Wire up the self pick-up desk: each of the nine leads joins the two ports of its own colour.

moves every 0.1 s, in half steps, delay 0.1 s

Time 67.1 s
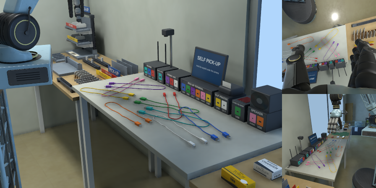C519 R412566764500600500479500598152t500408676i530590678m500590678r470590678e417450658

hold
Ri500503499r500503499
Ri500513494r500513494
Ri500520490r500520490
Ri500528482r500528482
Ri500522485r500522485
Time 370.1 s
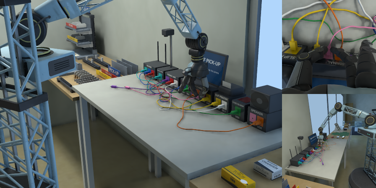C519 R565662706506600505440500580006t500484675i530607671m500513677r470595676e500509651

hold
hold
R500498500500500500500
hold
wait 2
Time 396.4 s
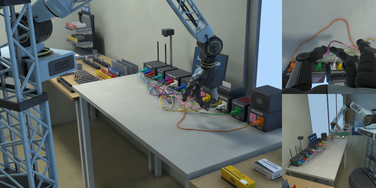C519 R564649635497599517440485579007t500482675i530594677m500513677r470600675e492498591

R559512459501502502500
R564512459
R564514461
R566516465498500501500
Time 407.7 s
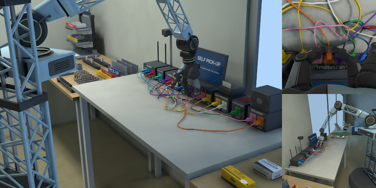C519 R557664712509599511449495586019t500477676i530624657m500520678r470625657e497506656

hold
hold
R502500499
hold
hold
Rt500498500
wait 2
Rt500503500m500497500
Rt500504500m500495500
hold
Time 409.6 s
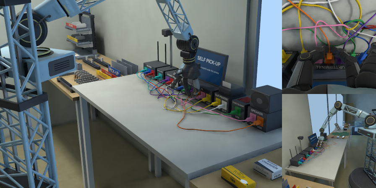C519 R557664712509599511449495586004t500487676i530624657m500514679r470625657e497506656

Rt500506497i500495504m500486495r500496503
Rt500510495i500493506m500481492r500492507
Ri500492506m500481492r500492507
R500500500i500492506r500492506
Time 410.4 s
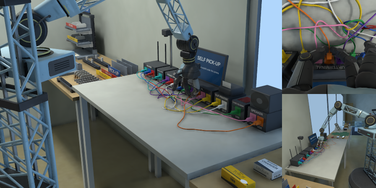C519 R557664712509599511449495586001t500488675i530609668m500512678r470609669e497506656

Ri500505497r500508495
Ri500509494r500509494
Rr500509494
Ri500509494r500506495
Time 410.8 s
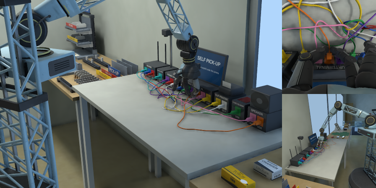C519 R557664712509599511449495586001t500488675i530614665m500512678r470615665e497506656

Ri500508494r500506495
Ri500507494
Ri500507494r500506494
hold
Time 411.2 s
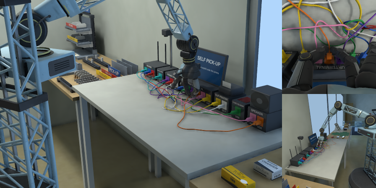C519 R557664712509599511449495586001t500488675i530623658m500512678r470621660e497506656

hold
hold
hold
R501498502
hold
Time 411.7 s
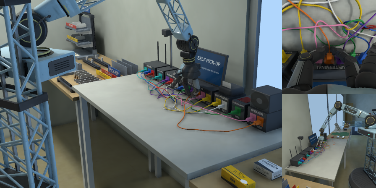C519 R557664712509599511449495586001t500488675i530627655m500512678r470624657e497506656

hold
R501498504
hold
hold
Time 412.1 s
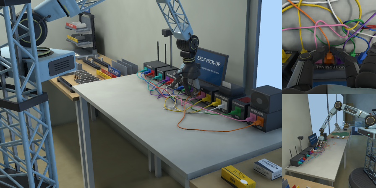C519 R557664713509599511449495586001t500488675i530627655m500512678r470624657e497506656

hold
R503498503
R504496505
R507496508
R512498508
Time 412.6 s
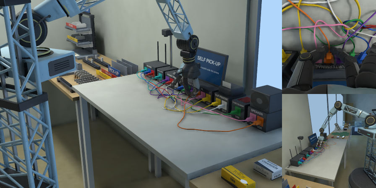C519 R557664713509599511449495586001t500488675i530627655m500512678r470624657e497506656

R514500508i500501499r500499501
R516498509
R519498510
R521498511
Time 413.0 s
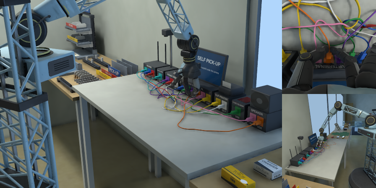C519 R557664713508599511449495586001t500488675i530627655m500512678r470623658e497507656

hold
hold
R514498510
R508498505
R503498501
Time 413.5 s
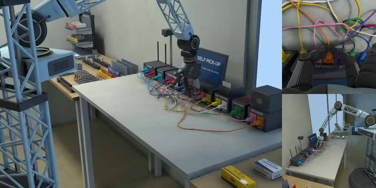C519 R557664713508599511449495586001t500488675i530627654m500512678r470623658e497507656

R499498498
R499498498i500499500
hold
R500498500i500499501
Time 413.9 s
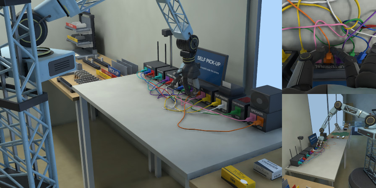C519 R557664713509599511449495586001t500488675i530626655m500512678r470623658e497505656

hold
Ri500499501
Rt500494501i500498502m500503500r500501499
Rt500489501m500508500
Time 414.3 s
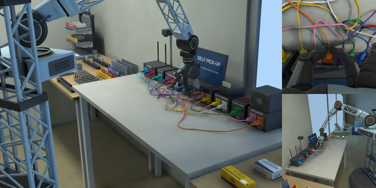C519 R557664713509599511449495586001t500488675i530626656m500512678r470623658e497505656

Rt500484501m500512500
Rt500488500r500501500
Rt500495500m500504500
Rt500499500
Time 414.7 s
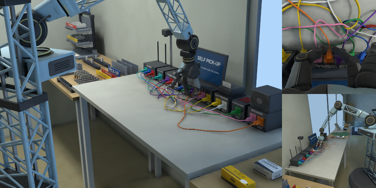C519 R557663713509599512449495586024t500475676i530625657m500523678r470625656e496505656

R494490496t500501500m500498500
R485470493
R467444487499500498500m500499500
R446422482501500497500
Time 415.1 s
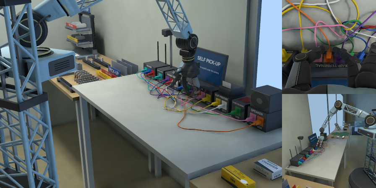C519 R555660712509599512449495586023t500476676i530625657m500522678r470624657e494499655

R431416481504500492500e443400479
R423420484507502485500e426394496
R422428491509502479500
R430440496508502480500
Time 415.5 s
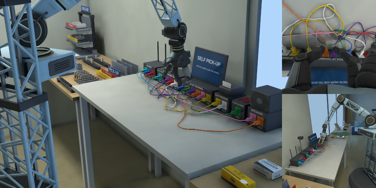C519 R542644708517597515449496586022t500476676i530625657m500522678r470624657e479478655

R445454497506502483500
R456464495506502483500
R456466497506502483500
R451460499506502483500
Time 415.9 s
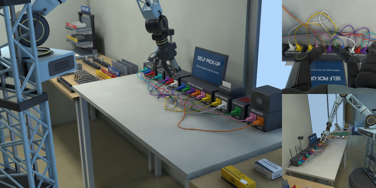C519 R531634708530593520450498586022t500476676i530625657m500522678r470624657e462467666

R448456498506502483500e412458550
R447454496506504483500e413460537
R449456496505504485500
R452460497504502488500
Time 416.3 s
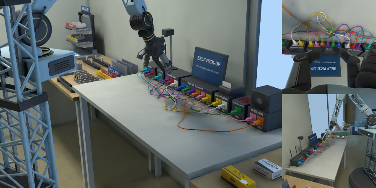C519 R521625708542588524451499587022t500476676i530625657m500522678r470624657e445458673

R465470498501500491500
R482486498500500496500
hold
hold
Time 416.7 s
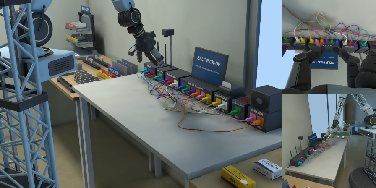C519 R515620707546585525452500588022t500476676i530625657m500522678r470624657e438455675

hold
hold
hold
hold
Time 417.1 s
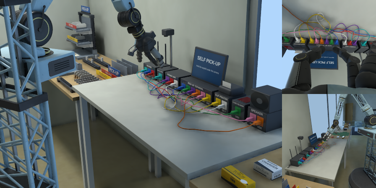C519 R515620707546585525452500588022t500476676i530625657m500522678r470624657e438456675

hold
hold
hold
hold
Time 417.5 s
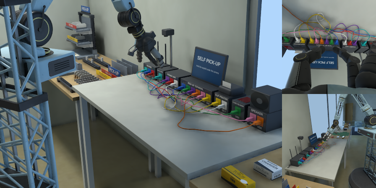C519 R515620707546585525452500588022t500476676i530625657m500522678r470624657e438456675

hold
hold
hold
hold
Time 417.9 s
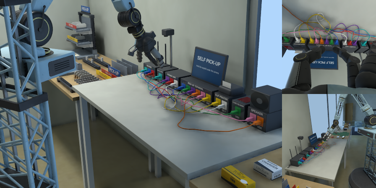C519 R515620707546585525452500588022t500476676i530625657m500522678r470624657e438456675

done
